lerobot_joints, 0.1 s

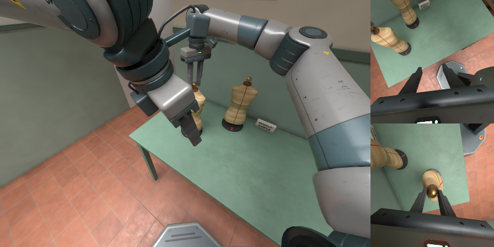R joints 105 18 -92 67 -78 98 -156, 721 -107 350, 0 0 -100, -42 91 0, 37. L joints 123 22 -79 134 -70 73 57, 349 -30 428, 17 -31 -93, -87 -49 0, 68. Torso joints 699. Base. Camera 137 -8 666, 70 -6 -71, -9 -100 0
{"right_j1.pos": 104.7, "right_j2.pos": 17.8, "right_j3.pos": -91.9, "right_j4.pos": 66.6, "right_j5.pos": -78.2, "right_j6.pos": 97.6, "right_j7.pos": -155.7, "right_grip.pos": 29, "left_j1.pos": 122.8, "left_j2.pos": 21.8, "left_j3.pos": -78.5, "left_j4.pos": 134.4, "left_j5.pos": -69.5, "left_j6.pos": 72.8, "left_j7.pos": 56.7, "left_grip.pos": 53, "t1.pos": 699.2, "forward.pos": 0.0, "left.pos": 0.0, "turn_left.pos": 0.0}

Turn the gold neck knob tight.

{"right_j1.pos": 104.7, "right_j2.pos": 17.5, "right_j3.pos": -92.0, "right_j4.pos": 66.2, "right_j5.pos": -78.3, "right_j6.pos": 97.8, "right_j7.pos": -156.1, "right_grip.pos": 0, "left_j1.pos": 122.8, "left_j2.pos": 21.9, "left_j3.pos": -78.5, "left_j4.pos": 134.4, "left_j5.pos": -69.5, "left_j6.pos": 72.8, "left_j7.pos": 56.7, "left_grip.pos": 53, "t1.pos": 699.2, "forward.pos": -0.1, "left.pos": 0.0, "turn_left.pos": 0.0}
